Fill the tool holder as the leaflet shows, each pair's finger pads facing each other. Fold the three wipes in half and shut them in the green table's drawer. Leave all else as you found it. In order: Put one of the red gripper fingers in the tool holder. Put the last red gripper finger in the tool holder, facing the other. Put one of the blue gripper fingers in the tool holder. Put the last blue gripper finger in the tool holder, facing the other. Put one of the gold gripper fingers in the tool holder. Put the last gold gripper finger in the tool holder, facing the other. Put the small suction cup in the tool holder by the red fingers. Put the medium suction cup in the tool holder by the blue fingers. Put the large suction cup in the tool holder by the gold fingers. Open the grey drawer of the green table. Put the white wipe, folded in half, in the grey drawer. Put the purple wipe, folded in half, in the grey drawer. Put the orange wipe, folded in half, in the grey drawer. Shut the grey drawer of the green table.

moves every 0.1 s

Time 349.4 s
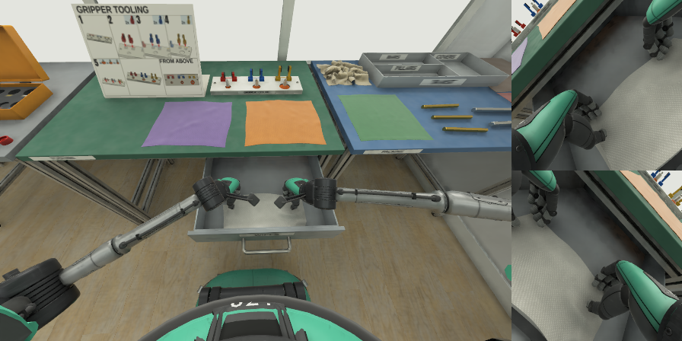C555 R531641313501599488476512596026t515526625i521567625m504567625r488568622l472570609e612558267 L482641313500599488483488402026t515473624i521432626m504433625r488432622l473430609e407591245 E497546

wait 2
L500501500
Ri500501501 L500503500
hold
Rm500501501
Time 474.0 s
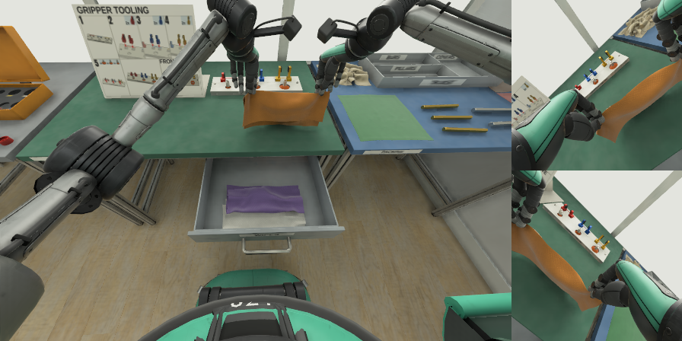C555 R548569367500600500480500598000t515546625i524553626m504555624r487547622l472549609e608532279 L497569366501600500490500400000t514452621i522449626m504447625r487453621l473451609e437558291 E497546

R495496487 L495496488e486497499
R495498487 L495498487e487498499
R494499487 L494499486e489502498
R494499487 L494499486e490503497
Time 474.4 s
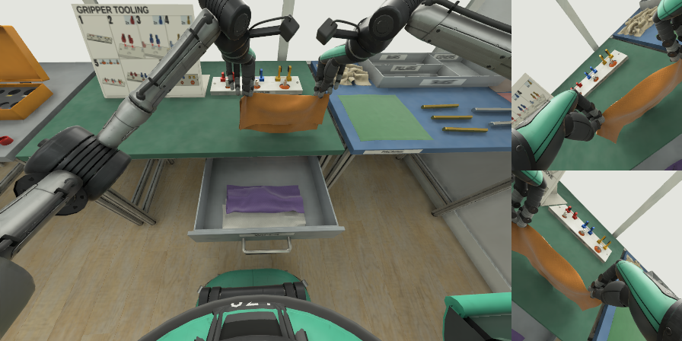C555 R546568362500600500480500598000t515546625i524553626m504555624r487547622l472549609e610531277 L495568361501600500490500400000t514452621i522449626m504447625r487453621l473451609e431558290 E497546

R494499487 L495500487
R494499486 L495500487
R494500486 L495500486500499500500
R495500487 L494499486
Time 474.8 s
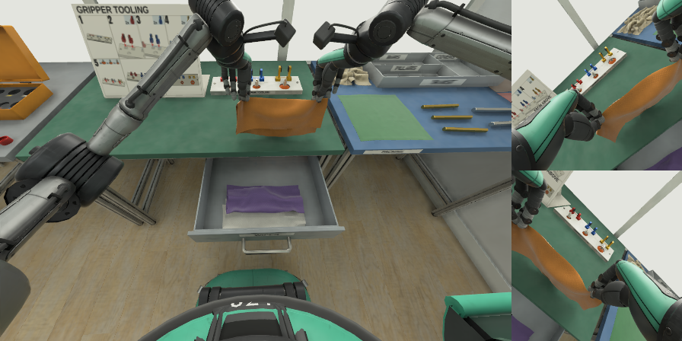C555 R543568356500600500480500598000t515546625i524553626m504555624r487547622l472549609e612531275 L493568354501600500491500400000t514452621i522449626m504447625r487453621l473451609e427560288 E497546

R495499487 L494499487
R494499487499499500500e503496496 L494500487
R494500487 L495500487
R494500487 L495499486
